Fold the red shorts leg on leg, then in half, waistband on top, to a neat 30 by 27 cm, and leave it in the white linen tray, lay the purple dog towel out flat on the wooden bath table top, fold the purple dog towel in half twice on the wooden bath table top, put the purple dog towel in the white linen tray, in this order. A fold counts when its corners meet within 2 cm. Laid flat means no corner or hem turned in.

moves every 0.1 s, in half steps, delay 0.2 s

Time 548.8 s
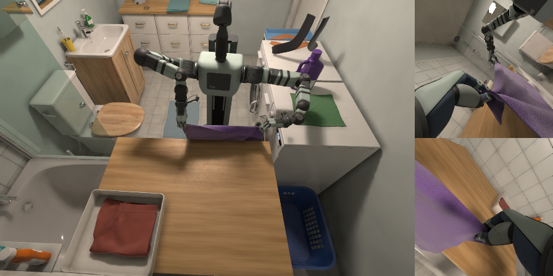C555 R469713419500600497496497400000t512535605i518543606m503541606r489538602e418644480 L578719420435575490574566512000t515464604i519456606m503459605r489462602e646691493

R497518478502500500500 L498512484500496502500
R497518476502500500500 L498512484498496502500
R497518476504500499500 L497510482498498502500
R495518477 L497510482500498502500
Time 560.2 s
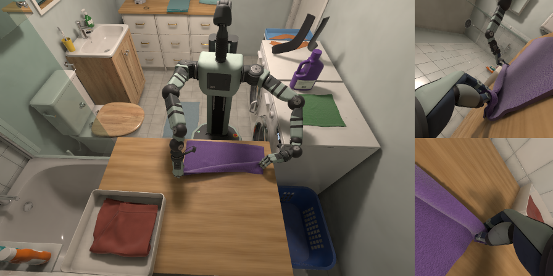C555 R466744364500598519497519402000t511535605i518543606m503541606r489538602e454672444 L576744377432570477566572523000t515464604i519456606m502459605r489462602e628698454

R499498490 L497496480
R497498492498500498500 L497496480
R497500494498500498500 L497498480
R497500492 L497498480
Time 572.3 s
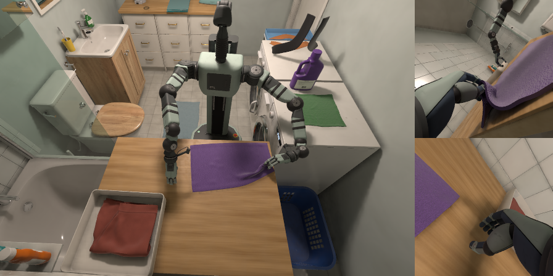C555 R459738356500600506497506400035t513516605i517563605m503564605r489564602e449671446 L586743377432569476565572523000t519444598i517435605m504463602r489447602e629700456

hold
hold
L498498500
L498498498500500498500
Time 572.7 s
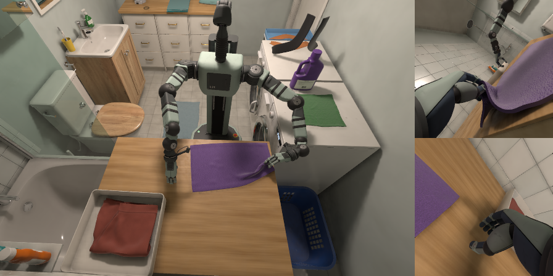C555 R459737356500600505497505400035t513516605i517563605m503564605r489564602e449671446 L585743378432569475565572523000t519444598i517435605m504463602r489447602e629700456

L497498494501500496500
L497498490501500496500
L498500488501500496500
L498500488503500494500
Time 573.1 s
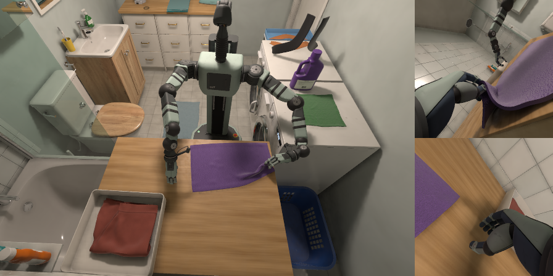C555 R459737356500600505497505400035t513516605i517563605m503564605r489564602e449671446 L585743376434571476567571523000t519444598i517435605m504463602r489447602e628700455

L498498486503500494500
L498498486501500494500
L498500486501500494500
L498500486501500494500
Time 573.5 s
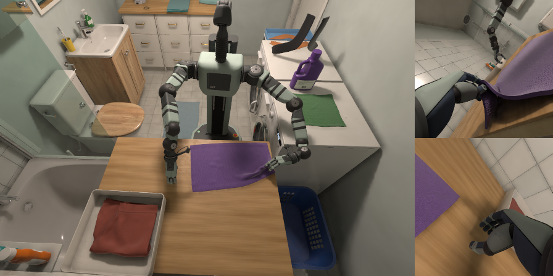C555 R459737356500600505497505400035t513516605i517563605m503564605r489564602e449671446 L586743373437574478570567525000t519444598i517435605m504463602r489447602e625700452

L498500488503500494500
L497498490
L497498494501500496500
L498500498
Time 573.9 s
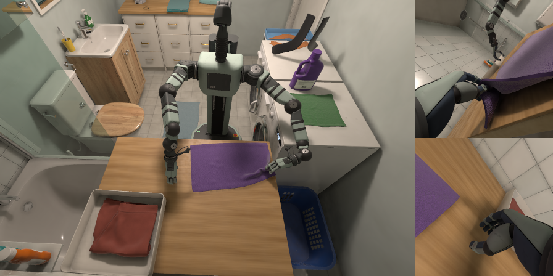C555 R459737356500600505497505400035t513516605i517563605m503564605r489564602e449671446 L586743369440577479573564526000t519444598i517435605m504463601r489447602e622700449

L498498500
hold
hold
L498496502t501477480i500519496m500505497
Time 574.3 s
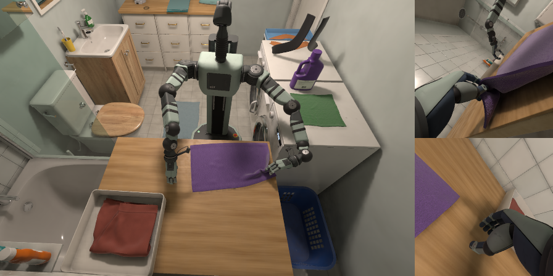C555 R459737356500600505497505400035t513516605i517563605m503564605r489564602e449671446 L586744368441578479573563526000t519444598i517435605m504463601r489447602e622700448

L498496500t499489491i500516497m500499500r500498500
L498496500t495513503i500509499m499486503r500494500
Lt493534506i500505500m499481503r500492500
Lt494534506i500504500m499480503r500493500
Lt493539503m500479502
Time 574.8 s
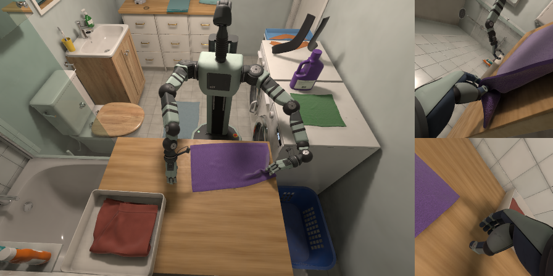C555 R459737356500600505497505400035t513516605i517563605m503564605r489564602e449671446 L586744368441578479573563526000t518452600i517438605m504455603r489442602e621701448

Lt497520501m500489501
Lt499507500m500496501
Lt500498500m500502500
Lt500496500
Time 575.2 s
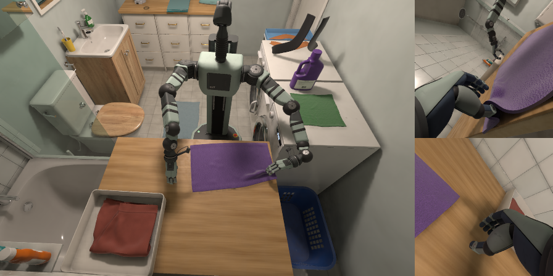C555 R459737356500600505497505400035t513516605i517563605m503564605r489564602e449671446 L586744368441578479573563526035t512486604i517439605m503436605r489439602e621701448

hold
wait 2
L501498504
L503496504
L507496505
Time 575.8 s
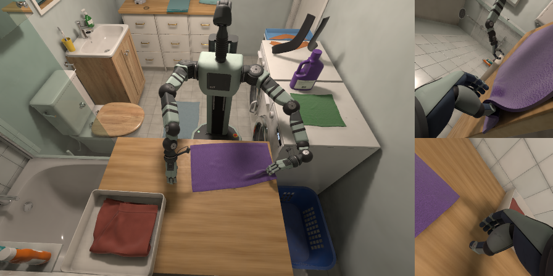C555 R459737356500600505497505400035t513516605i517563605m503564605r489564602e449671446 L586744368441578479573563526030t512482604i517439605m503439605r489438602e621701448

L509498507
L511498507
L515496504
L515496506
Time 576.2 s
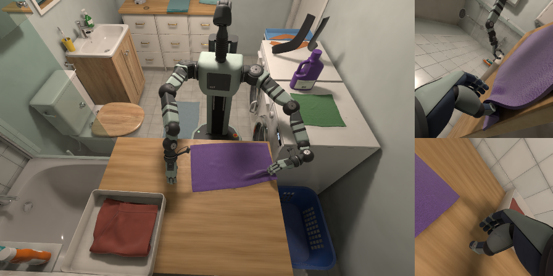C555 R459737356500600505497505400035t513516605i517563605m503564605r489564602e449671446 L588744368441578479573563526030t512482604i517439605m503439605r489438602e621702448

L513496506
L513496506
L511496505
L511494505500500498500
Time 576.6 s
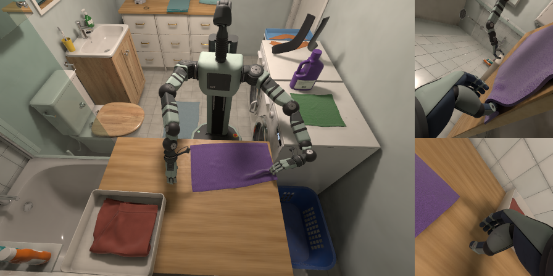C555 R459737356500600505497505400035t513516605i517563605m503564605r489564602e449671446 L592743368441578479573563526030t512482604i517439605m503439605r489438602e621703448

L511492505501500496500
L511490507501500496500
L511488507501500496500
L511486507
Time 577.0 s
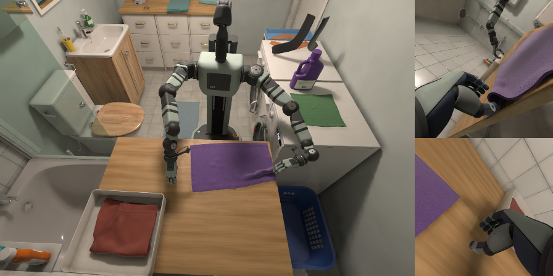C555 R459737356500600505497505400035t513516605i517563605m503564605r489564602e449671446 L595743369442579480574562526030t512482604i517439605m503439605r489438602e621702448

L511486505499500496500
L509486505
L505486505502500498500
L503490506
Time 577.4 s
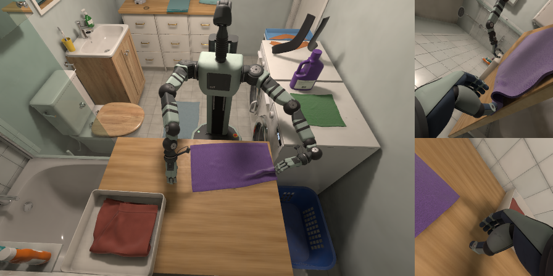C555 R459737356500600505497505400035t513516605i517563605m503564605r489564602e449671446 L598741369444580480576559527030t512482604i517439605m503439605r489438602e622700449

L501492506500500498500
hold
L499496504
hold
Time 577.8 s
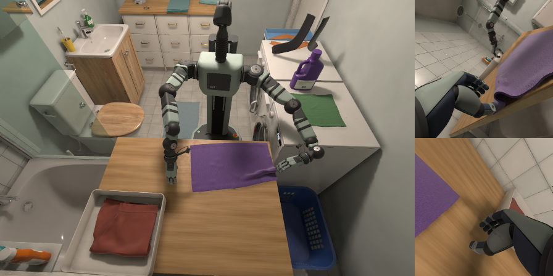C555 R459737356500600505497505400035t513516605i517563605m503564605r489564602e449671446 L599739369445581481577558527030t512482604i517439605m503439605r489438602e623699449

hold
hold
R501498510t500503500i500497500m500497500r500496500 L494492501502498498500t500498500i500503500m500503500r500503500
R504496518496500501500t500505500i500495500m500495500r500495500 L492488497503494495500t500496500i500504500m500504500r500505500
R506492525494500501500i500495500m500495500r500494500 L487480494503490492500i500504500m500504500
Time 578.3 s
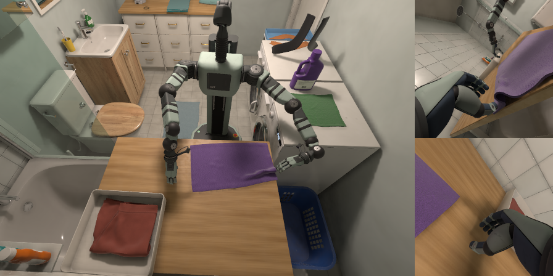C555 R459738357500600505497505400034t513516605i517563605m503563605r489563602e449671446 L599739369446582481577558528029t512482604i517440605m503439605r489439602e623698449

R508488531494500499500t500505500i500495500m500495500r500494500 L483476492503488490500t500497500i500504500m500504500r500505500
R513488537492500499500t500504500i500495500m500495500r500494500 L481476493504486487500t500497500i500505500m500504500r500505500
R516490540490500499500t500504500i500495500m500495500r500494500 L481480491506482487500t500497500m500504500r500505500
R516494542492500501500t500504500i500495500m500495500r500494500 L481484491506482487500t500497500i500505500m500504500r500505500
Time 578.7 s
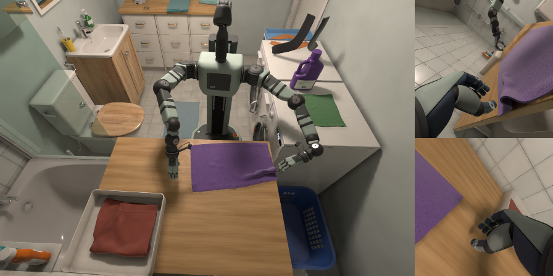C555 R462736362500600500496500400022t513522605i517556605m503557605r489556602e440666450 L597735367454586479578551536020t512478604i517445605m503445605r489445602e625687449

R518496542492500501500t500504500i500495500m500495500r500494500 L481492493508482487500t500497500i500505500m500504500r500505500
R518496542492500499500t500505500i500495500m500495500r500494500 L479496493507484489500t500496500i500505500m500504500r500505500
R518498544492498499500t500505500i500495500m500495500r500494500 L479498495507486491500i500505500m500505500r500505500
R518498544492498501500t500505500i500494500m500495500r500494500 L477502493507486491500t500496500i500505500m500505500r500505500
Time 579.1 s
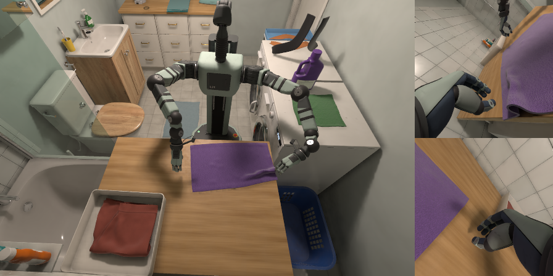C555 R466735371500600494496494400011t513526605i517550605m503551605r489548603e433662455 L593733364465591478577542549011t513475604i517451605m503449605r489451602e624674450

R521500546494500501500t500505500i500494500m500495500e483500510 L475502493505486491500t500496500i500505500m500505500r500505500
R521502546494500499500t499505500i500494500m500495500 L475502495505486493500t500496500i500505500m500505500
R519502546494500499500t499505500m500495500 L475504495507486493500t500496500m500504500
R518500544492500501500t500505498i500496498m500498499 L477506497507484491500t500496500m500503500
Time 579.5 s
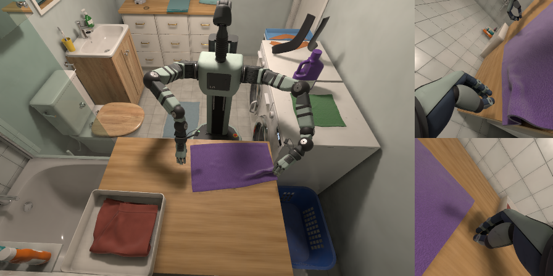C555 R470735380500599488497488401000t513532605i517544606m503545605r489543603e428661458 L589734362472594479573535559001t513470604i517457606m503455605r489457602e621667449

R520500544492500501500t502519492i499488495m501495497 L479504497505484491500t500496500
R521502546494500499500t505533481i498480490m501491494 L484506500505486491500t500495500
R518504544494500499500t504526487i498484493m501493497 L488506500505488493500t500496499i500503499m500501500
R516504544494500501500t503515493i498489495m500495498 L492508501503492495500t502482492i499511495m500505497
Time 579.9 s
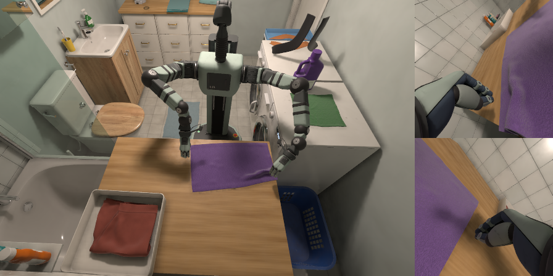C555 R475736390500598483497483402000t512539603i518542605m504542604r489542603e427660460 L585735361481596481567527569000t513467605i518458606m503458605r489458602e617662448

R516506544494500501500t502504498i500495498m499498500 L494512503502496498500t501489495i499508497m500503498
R518510542t501498500i501499500m499500500 L496518503t501497499i500503499m500501500
R516514542496500501500e509508491 L496520503t501499500
R513514538496500501500 L496520503
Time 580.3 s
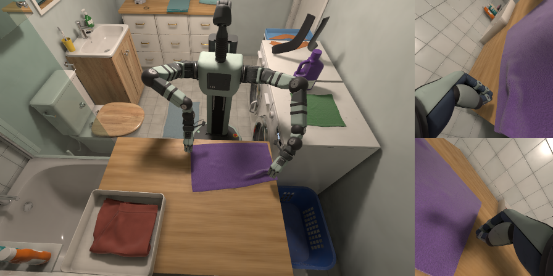C555 R479737399500598479497479402000t511538603i518543606m503542605r489542603e428659459 L584739361483597482565525572000t512464603i518458606m503459605r489458602e616662446

R511512533 L496516503i499503499
R508510525498500500500 L498512502
R505508520 L498510502
R504504512498500500500 L498504502
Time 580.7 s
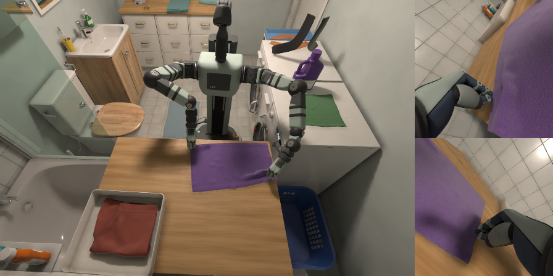C555 R481740406499597476497476403000t511537603i519543606m503542605r489542603e431660457 L584743361483597482565525572000t512465604i518458606m503459605r489458602e615664445

R501500506m500499500
hold
hold
hold
hold
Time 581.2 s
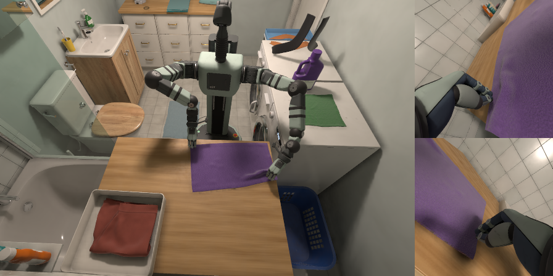C555 R482741407499597476497476403000t511537603i519543606m503542605r489542603e432660456 L584744361483597482565525572000t512465604i518458605m503459605r489458602e615665445

R498498500 Li500502499
hold
R500500500 Lt501497499
R500500502 Lt501497499
hold
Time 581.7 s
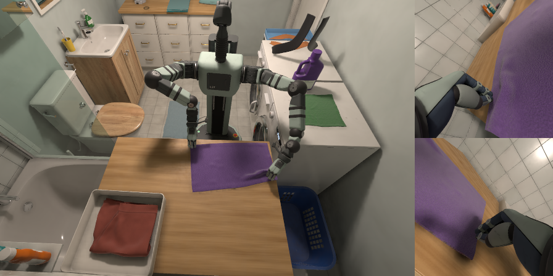C555 R482741406499597476496476403000t511537603i519543606m503542605r489542603e432660457 L584744361483597482565525572000t512466604i518459605m503459605r489458602e615665445

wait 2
L498500502
L500504502
L500508502t500497498
L498510502i501500500
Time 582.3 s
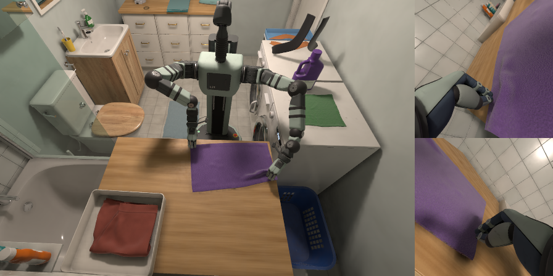C555 R482741406499597476497476403000t511537603i519543606m503542605r489542603e432660456 L584744361483597482565525572000t512466604i518460605m503460605r489458602e615665445

L498508500
L498508502
L498508502i500499500
L498506502
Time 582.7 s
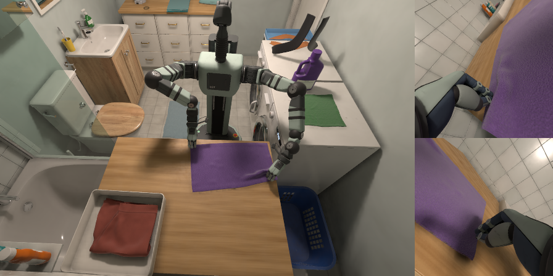C555 R482741406499597476497476403000t511537603i519543606m503542605r489542603e432660456 L584747360483597482565525572000t511466604i519460605m503460605r489458602e615667444

Lt503482492i498510495m501506497r500504500
Lt505468481i497519489m501510494
Lt508462473i497523485m501512492
Lt508464475
